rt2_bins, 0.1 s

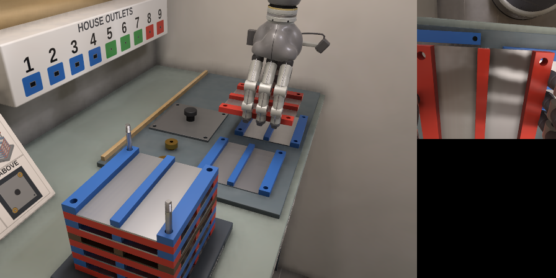R 571 -168 124, -1 3 -100, -25 97 3, 152, tips 0 -98 173, 30 81 178, 0 81 178, -30 81 178. Base. Camera 270 530 462, 47 -72 -51, -82 -57 4

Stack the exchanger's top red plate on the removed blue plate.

0 129 113 118 128 128 128 20 128 128 128 128 128 128 128 128 128 128 128 128 128 128 128
